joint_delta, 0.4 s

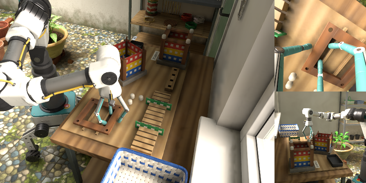R joints -33 71 58 103 -101 105 27, 367 -567 810, 0 0 -100, -86 51 0, 52, tips 0 -32 199, 28 16 199, -28 16 199. Torso joints 215. Base. Camera 330 -1150 1481, 17 73 -67, 98 -19 5

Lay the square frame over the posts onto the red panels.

R500500500500500499500476t500513500i489495500m510494500 B500500500
